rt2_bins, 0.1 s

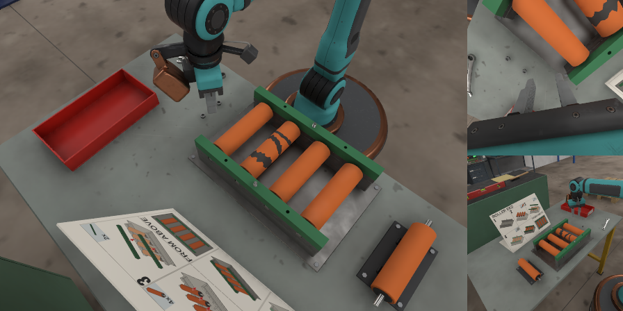R 591 95 140, 0 0 -100, 39 92 0, 36. Camera 784 497 650, -27 -43 -86, -83 55 -2

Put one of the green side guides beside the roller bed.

0 130 150 128 129 128 104 172
